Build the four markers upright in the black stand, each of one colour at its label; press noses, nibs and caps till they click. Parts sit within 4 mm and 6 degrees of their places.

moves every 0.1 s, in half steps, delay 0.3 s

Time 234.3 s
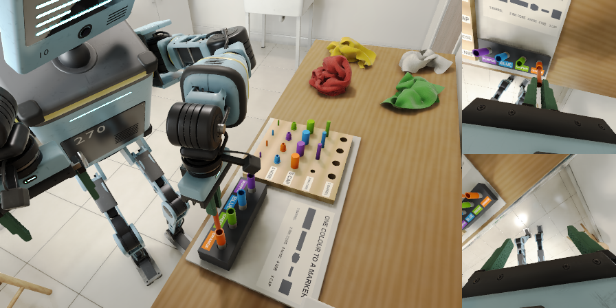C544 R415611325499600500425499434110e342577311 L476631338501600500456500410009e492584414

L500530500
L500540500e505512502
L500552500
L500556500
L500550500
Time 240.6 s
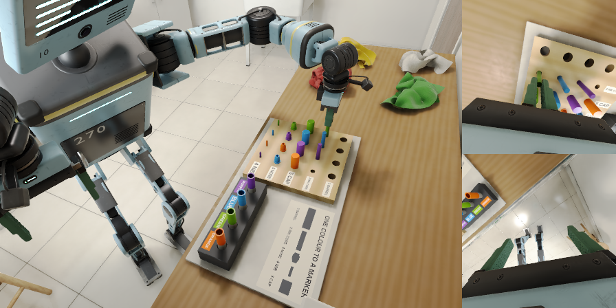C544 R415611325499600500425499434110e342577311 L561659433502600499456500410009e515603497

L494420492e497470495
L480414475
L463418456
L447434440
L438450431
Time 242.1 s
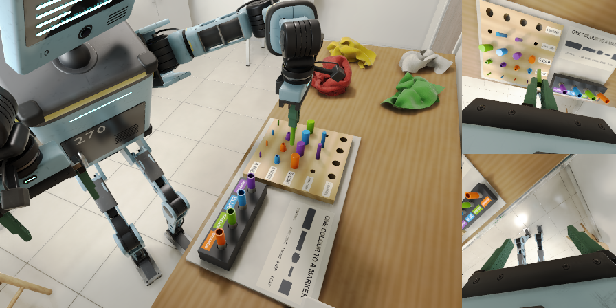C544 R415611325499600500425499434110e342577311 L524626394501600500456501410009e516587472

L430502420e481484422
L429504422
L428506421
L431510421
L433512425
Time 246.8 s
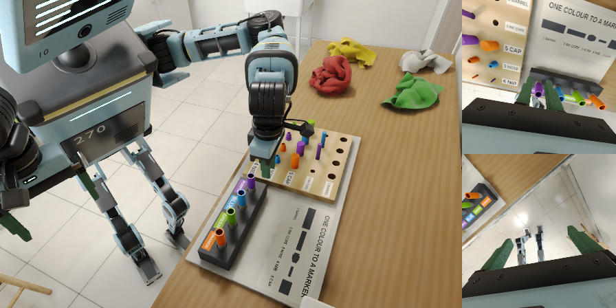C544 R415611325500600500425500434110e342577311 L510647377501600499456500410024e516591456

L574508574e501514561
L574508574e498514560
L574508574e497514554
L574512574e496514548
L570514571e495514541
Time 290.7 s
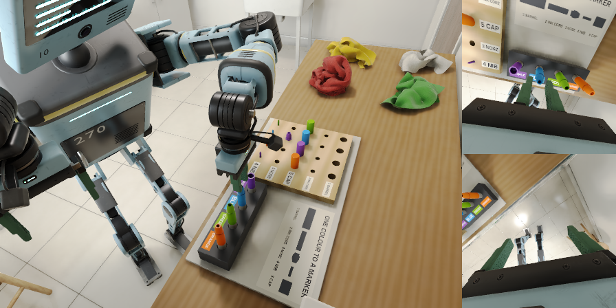C544 R415611325500600500425499434110e342577311 L490643365502600499456500410026e511587441

L548516585
L546520586
L548522585e511516587
L548524585
L548524585
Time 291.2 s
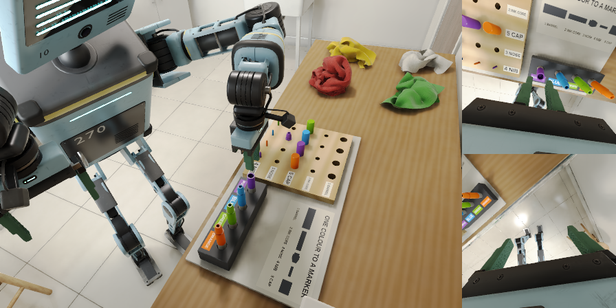C544 R415611325500600500425500434110e342577311 L501643383502600499456500410026e517589463

L549528587
L548530585
L545530585
L547532584e482524576
L547534584e478522573
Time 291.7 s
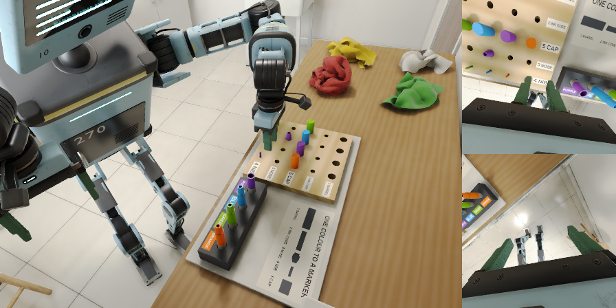C544 R415611325500600500425500434110e342577311 L513649404502600499456500410031e517594483

L543534577501500502500
L537536569
L526530548
L514522526
L506510511
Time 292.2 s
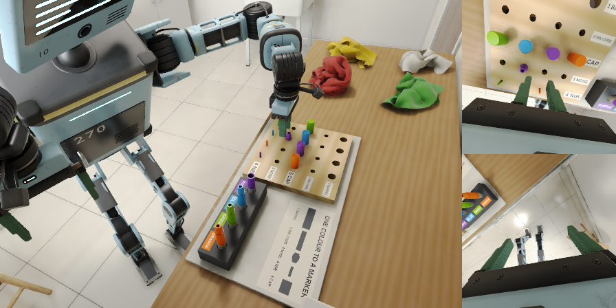C544 R415611325500600500425500434110e342576311 L527658426501600499456500410031e512602504

hold
hold
L501510497
L499522498
L500532500
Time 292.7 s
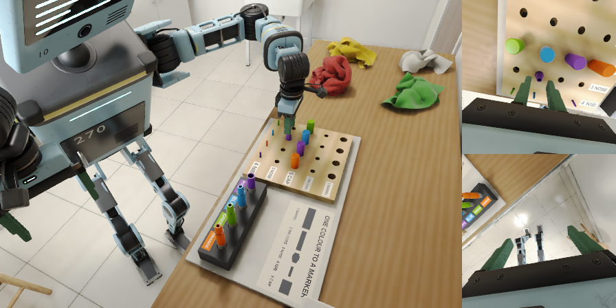C544 R415611325499600500425499434110e342577311 L531663433501600499456500410031e510604509

L500536500
L500528500
L500518500
hold
hold
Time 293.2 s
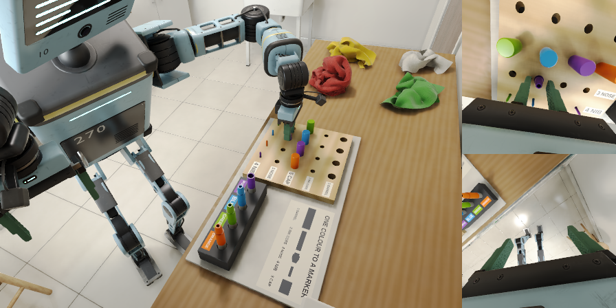C544 R415611325499600500425499434110e342576311 L530670433501600499456500410031e510605508

L500500500502500499469
hold
L500500500500500500500
hold
L500498500
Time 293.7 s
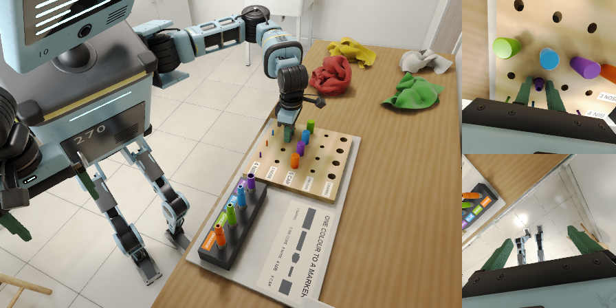C544 R415611325499600500425499434110e342576311 L531671432501600500456500410021e511606508

L500488500
L499474498
L496462493
L491454484
L479454461
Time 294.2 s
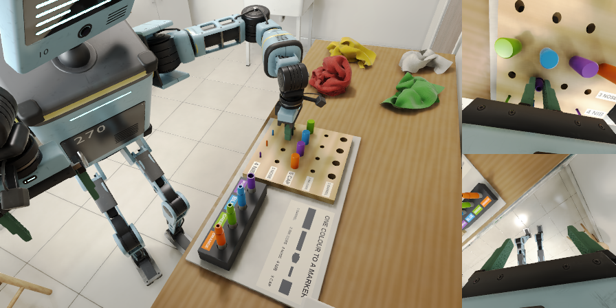C544 R415611325499600500425499434110e342576311 L531669433501600500456500410016e510606508

Re500500500 L468456440e518472454
L459458427e522464439
L454458418
L451464417
L451466417
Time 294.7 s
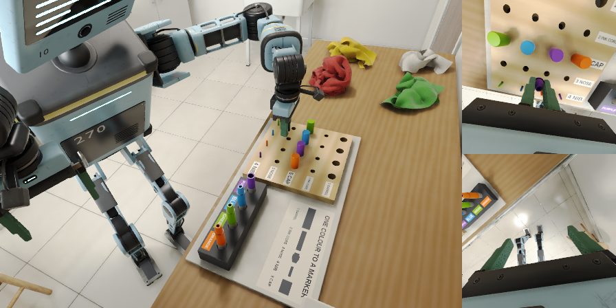C544 R415611325499600500425499434110e342576311 L525657423502600500456501410016e513602502

L451470417
L452472415e506468418
L450474416498500501500
L450474416
L455482420
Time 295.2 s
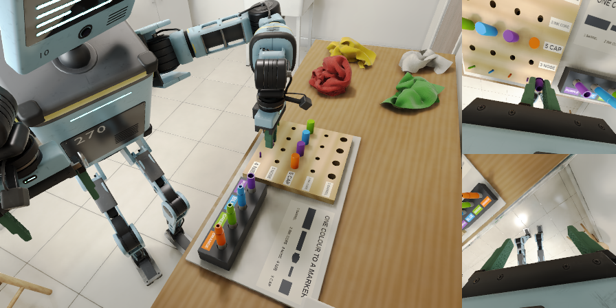C544 R415611325499600500425499434110e342577311 L511648401501600500456501410016e517594481

L459488429
L471500450
L482506471
L493506488e496494488
hold
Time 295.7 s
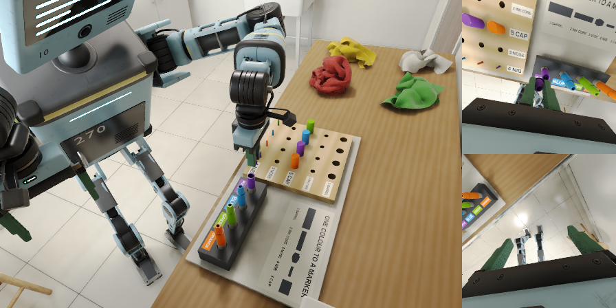C544 R415611325499600500425499434110e342577311 L498643381501600500456500410016e516588458

hold
hold
L501510502
L503520501
L502522499
L500518500
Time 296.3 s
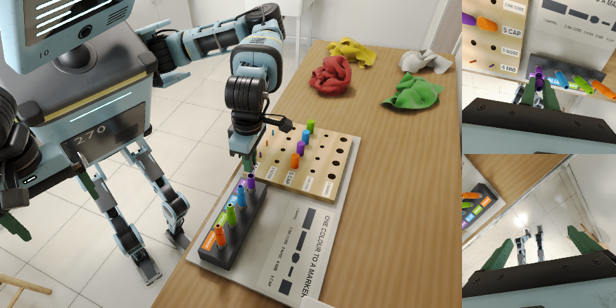C544 R415611325500600500425499434110e342577311 L496644378501600499456500410016e515587454

L500514500
L500514500
L500514500
L500514500
L501518502
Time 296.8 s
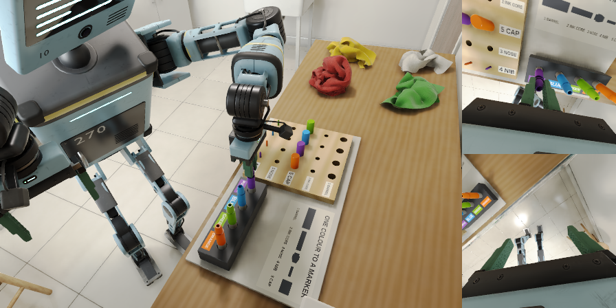C544 R415611325500600500425499434110e342577311 L497649378501600499456500410016e515590454

L501524502
L501532502502500499500
L501536502
L501534502
hold
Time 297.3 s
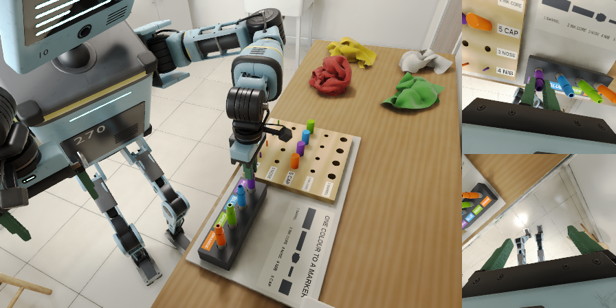C544 R414611325500600500425500434110e342577311 L496651378501600498456499410016e516591454

hold
L502522504
L502512504
L501506502
L501502502501500502510
hold
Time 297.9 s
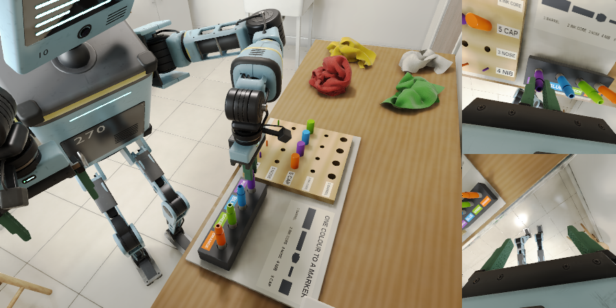C544 R414611325500600500425500434110e342577311 L496652378502600499456500410016e516591454

hold
hold
L500498500
L500486500
L500470500e496480500
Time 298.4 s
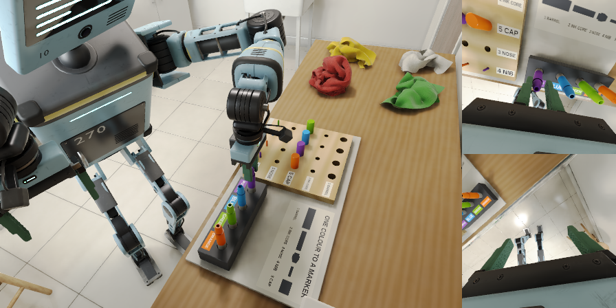C544 R415611325500600500425500434110e342577311 L497652378501600499456500410026e516591454

L500454500
L500448504
L507466526
L514490551
L521512577
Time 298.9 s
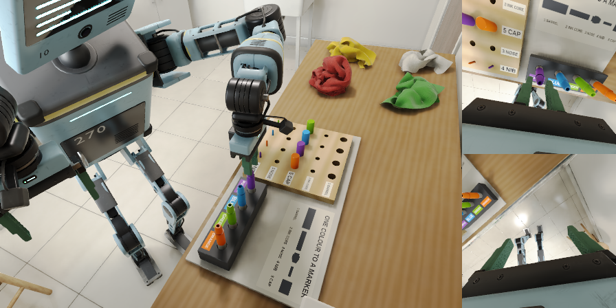C544 R415611325500600500425499434110e342577311 L497644378501600499456500410026e515588455

L525526593500500500494e509520593
L528538599e503522598
L527542597
L529546596
L528548594
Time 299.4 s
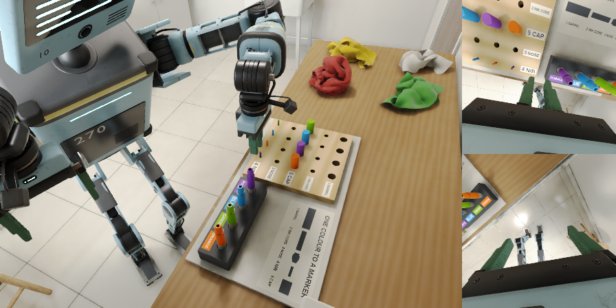C544 R415611325500600500425500434110e342577311 L502645396501600499456500410020e517589471

L524550587
L521550577
L513542554
L506530528
L503516510
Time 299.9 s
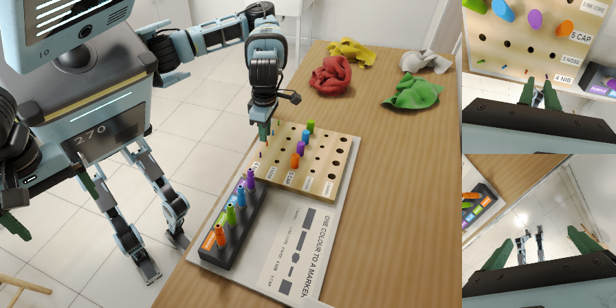C544 R415611325500600500425500434110e342577311 L510658421501600499456499410020e514599498

hold
hold
L501510502
L501520502
L501524502
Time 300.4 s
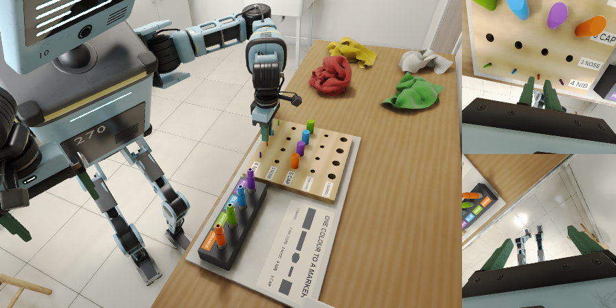C544 R415611325500600500425500434110e342577311 L512663426501600499456499410020e512604505

L502524499
L502518499
L500510500
hold
L500502500
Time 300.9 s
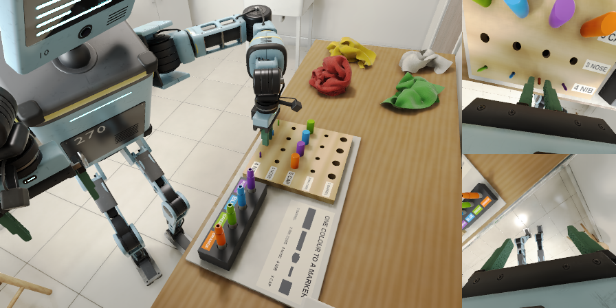C544 R415611325499600500425499434110e342577311 L512668427501600499456499410020e512605505

L500502500502500499480
hold
L500500500500500500500
hold
L500496500
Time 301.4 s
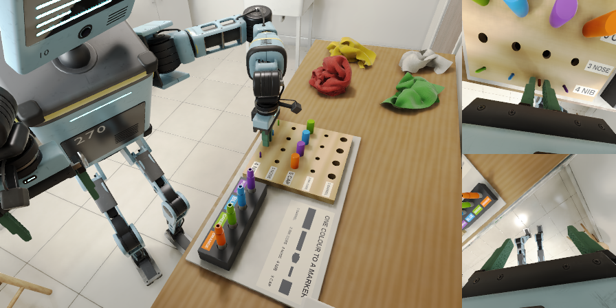C544 R415611325499600500425499434110e342577311 L512669427502600500456500410009e512605505

L499486498
L499472498
L499448498e496484502
L498426492e500476496
L489420472e509468475
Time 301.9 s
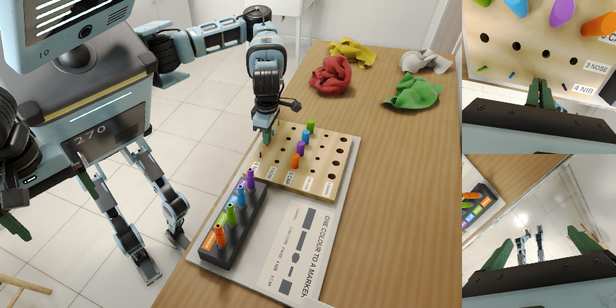C544 R415611325499600500425499434110e342577311 L512666426501600499456500410004e512604505

L482424449501500502500
L476434429
L470448419
L468458411
L467464409e508462405
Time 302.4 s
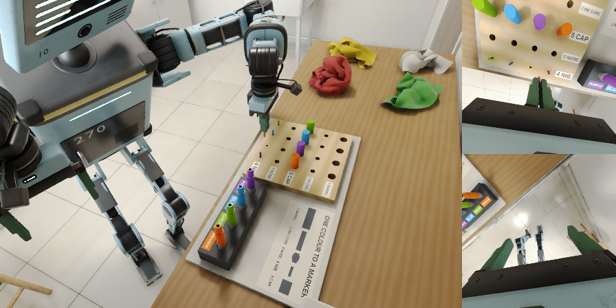C544 R415611325499600500425499434110e342576311 L509648419501600500456500410004e514598499

L465470410e500458407
L464472408
L466478407
L465482405
L467482404
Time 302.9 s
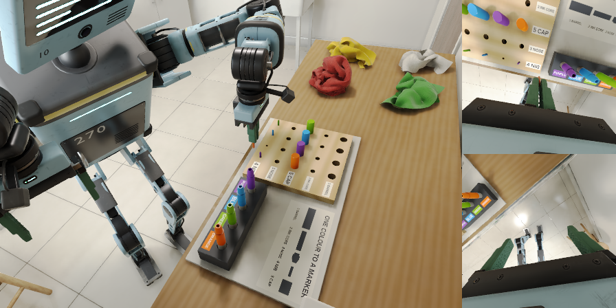C544 R415611325499600500425499434110e342577311 L499638395501600500456501410004e516587474

L465484405e472484406
L465486405e465484405
L465488405e460488408
L464492403e455498408
L464496403e448502408
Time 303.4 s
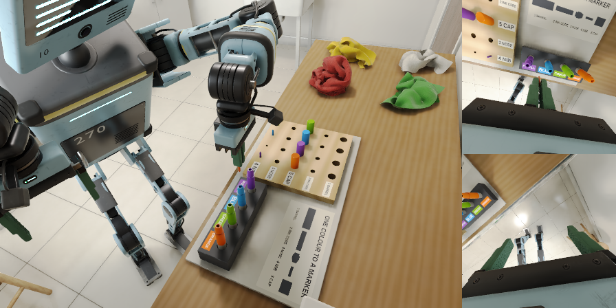C544 R415611325499600500425499434110e342577311 L489633369501600500456501410004e511582447

L468500411e447506417
L471504420e448510428
L481510444e462510450
L489512467
L498508488
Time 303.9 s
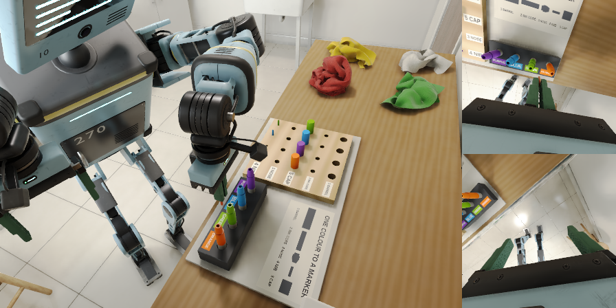C544 R415611325499600500425499434110e342577311 L479632344500600501456501410004e498581422

hold
hold
L500500500
L500502500
L500510500
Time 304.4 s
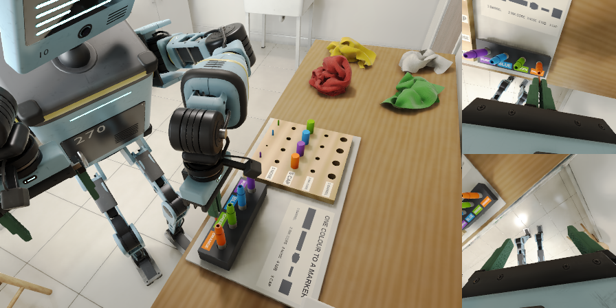C544 R415611325499600500425499434110e342577311 L476633338501600500456500410004e492583414

L500518500
L502520499
L502518499
L500520500
L498522501
L500526500
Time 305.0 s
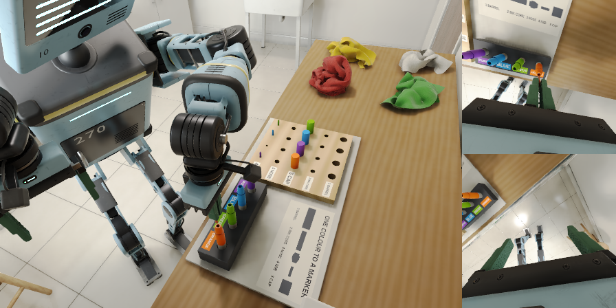C544 R415611325499600500425499434110e342577311 L476636338501600500456500410004e492585414

L500528500
L500528500
L500524500
L500520500499500498500
L500518500
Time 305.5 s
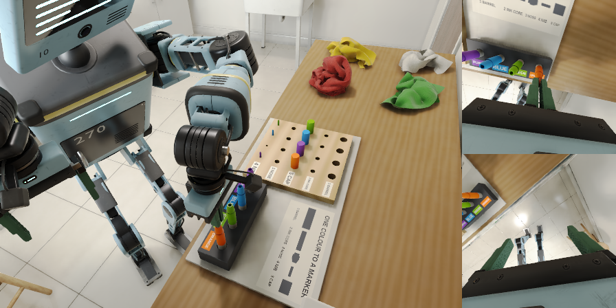C544 R415611325500600500425499434110e342577311 L476643338501600500456500410004e493588414

L501520502
L503524501
Le499502498
hold
hold
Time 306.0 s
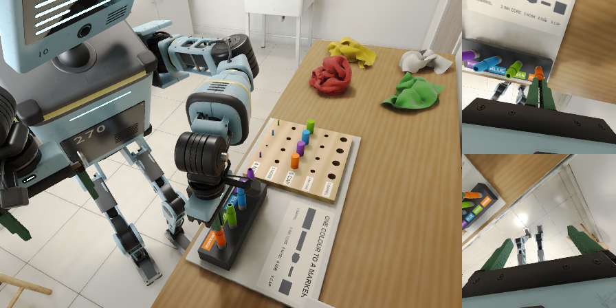C544 R414611325500600500425499434110e342577311 L476646338501600499456499410004e494590414

L500516500
L500508500
L500504500
L500502500502500499510
hold
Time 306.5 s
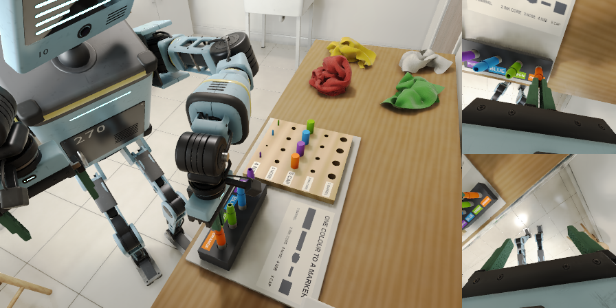C544 R414611325500600500425499434110e342577311 L476646338501600499456500410004e494589414

L500500500
hold
L500496500
L500486500
L500472500
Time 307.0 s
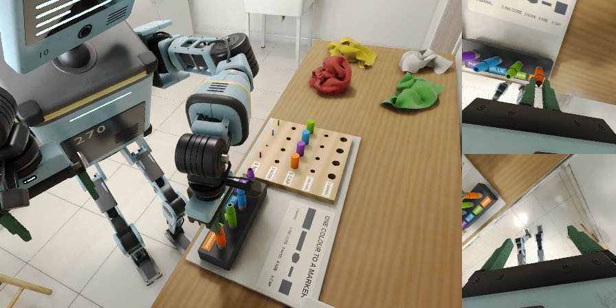C544 R415611325500600500425499434110e342577311 L476646338502600500456501410014e493589414

L500462504
L504462512
L514476535
L524490562
L533500582e554488580
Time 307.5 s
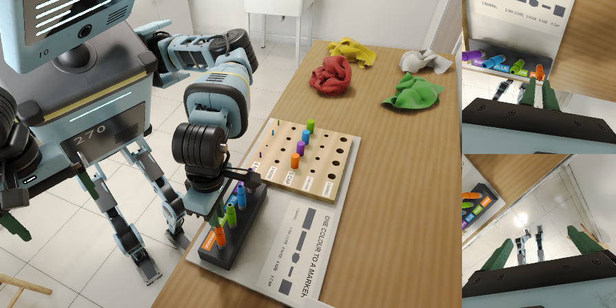C544 R415611325500600500425499434110e342577311 L476640339502600500456501410014e493586414

L537506594498500501506e555490591
L539510597e551496595
L540514599
L540514599
L539516597503500501500
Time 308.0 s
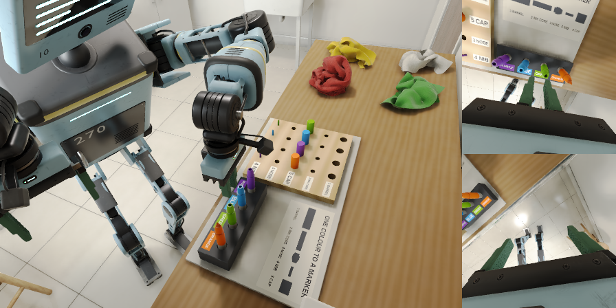C544 R415611325500600500425500434110e342577311 L485639358502600499456500410020e505583431

L537518598
L537518598e519516599
L539518597e511514601
L538520596
L536522597
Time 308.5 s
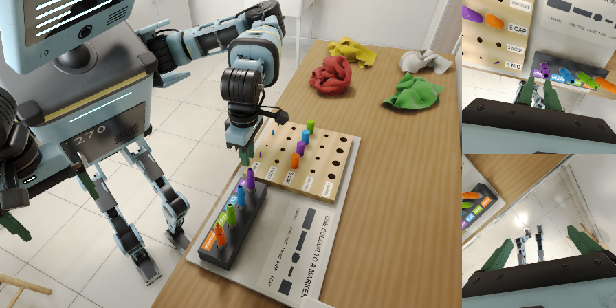C544 R415611325500600500425500434110e342577311 L496643385502600499456500410020e515587458

L539522597
L539522597
L539522597
L538524596
L538526596
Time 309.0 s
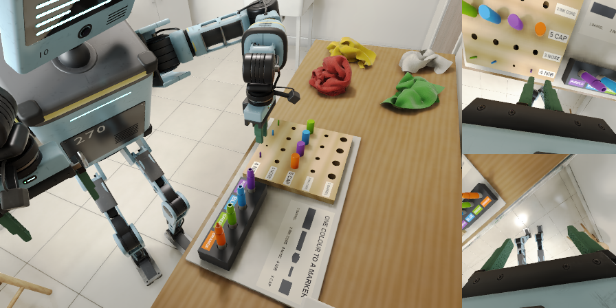C544 R415611325500600500425500434110e342577311 L507648411502600499456500410020e516593486

L535528595
L535530595
L533534587
L530536577501500502500
L521530552
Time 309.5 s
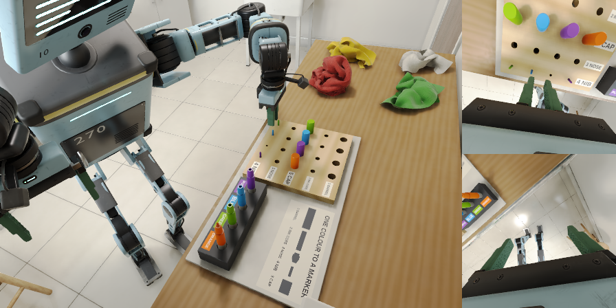C544 R415611325500600500425500434110e342577311 L518655437502600499456500410020e508604512

L511524528
L503514510
hold
hold
hold
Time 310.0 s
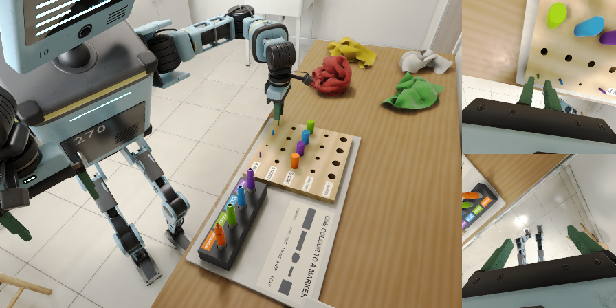C544 R415611325500600500425500434110e342577311 L524663451501600499456500410020e499610526

L502508499
L502520499
L500524500
L500522500
L500518500
L500512500
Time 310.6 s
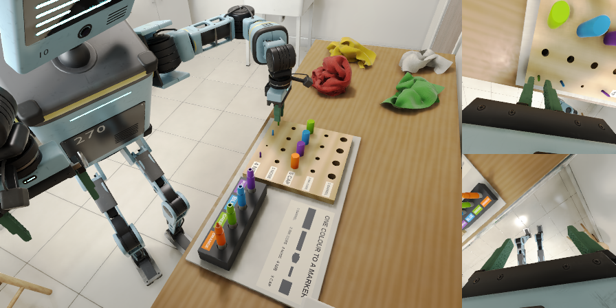C544 R415611325500600500425499434110e342577311 L525665451501600499456500410020e499610526

hold
hold
L500500500500500500480
hold
hold
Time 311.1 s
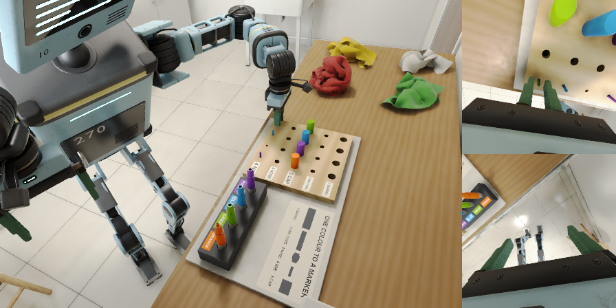C544 R415611325499600500425499434110e342577311 L525669451501600499456500410020e499610525

hold
L500498500
L500486500
L500472500
L499454498e499502498
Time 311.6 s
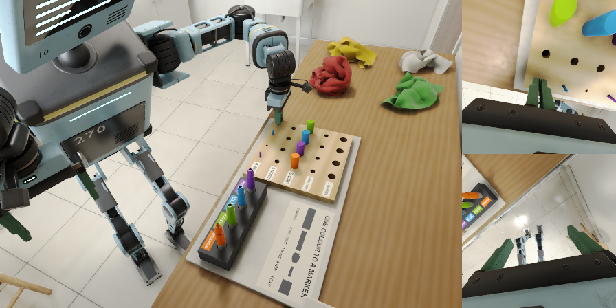C544 R415611325499600500425499434110e342577311 L525669451501600499456500410004e499610525

L496440493e503500496
L489442472
L481450447
L474456426
L469458412e545460431
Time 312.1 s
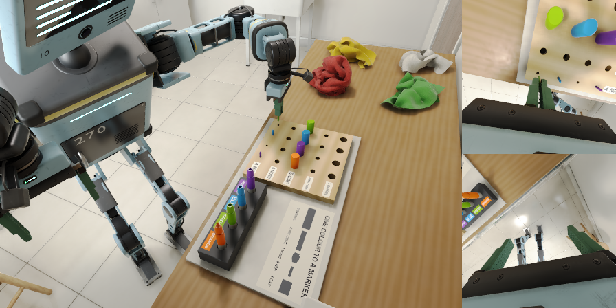C544 R415611325499600500425499434110e342577311 L524658450502600499456500410004e499610525

L467464409e541454424
L466468407e538454418
L464468408e532458412
L463470406e527460411
L463472406e521462407
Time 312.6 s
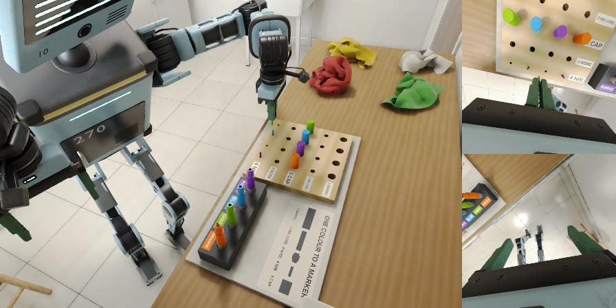C544 R415611325499600500425499434110e342576311 L515647429501600500456501410004e510601509

L465474405e513462407
L463476406e507464403
L462476404
L464478403
L464480403
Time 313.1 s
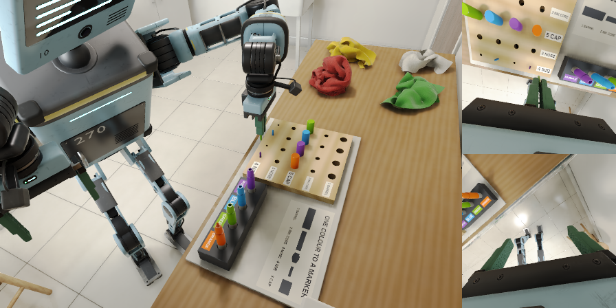C544 R415611325499600500425499434110e342577311 L505639404501600500456501410004e516590484

L465480405e480474404
L464480403
L464484403
L464488403
L465494410
